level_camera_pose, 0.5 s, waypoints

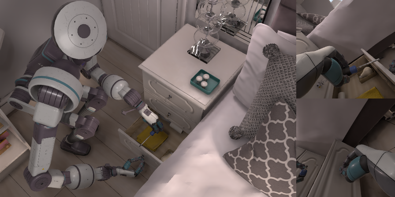R -98 1839 795, 66 -1 76, 74 20 -64, 0, tips 39 54 146, 32 66 153, 7 69 153. L 3 1673 925, 31 94 -15, -71 34 62, 25, tips 18 -34 153, 33 -77 154, 9 -81 154. Base. Camera 2018, -2 82 57, 100 3 0
R476960449566499576574520436000t500500500i500500500m500500500 L501918481531594485429534562025t500500500i500500500m500500500 B500500500

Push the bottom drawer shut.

R508961488565499576574520436001t487511496i498488495m501486493 L501918481531594484429534562011t507462486i498516494m499518493
